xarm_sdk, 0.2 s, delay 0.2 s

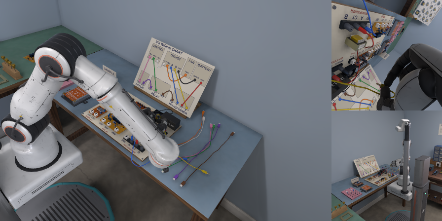R 480 -253 1003, 94 27 -22, -32 93 -20, 0, tips 27 54 155, 26 77 157, 9 64 87, -15 62 78, -32 60 71. Base. Camera -122 -700 1719, 62 42 -66, 63 -77 11
arm.set_servo_cartesian([480.3, -253.2, 1003.0, -137.5, 72.4, -120.1])
arm.set_gripper_position(0)
arm.move_thumb(26.6, 53.9, 155.1)
arm.move_index(26.1, 77.0, 156.9)
arm.move_middle(8.7, 64.4, 87.1)
arm.move_ring(-14.6, 61.9, 77.6)
arm.move_little(-31.8, 60.4, 70.8)
base.move(0.0, 0.0, 0.0)

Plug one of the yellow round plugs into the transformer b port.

arm.set_servo_cartesian([428.2, -236.2, 948.8, -164.8, 74.0, -136.9])
arm.move_thumb(27.1, 68.5, 147.1)
arm.move_index(28.6, 64.5, 149.9)
arm.move_middle(8.7, 64.4, 88.3)
arm.move_ring(-14.7, 62.1, 78.1)
arm.move_little(-30.8, 59.8, 71.8)
base.move(0.0, -0.1, 0.0)
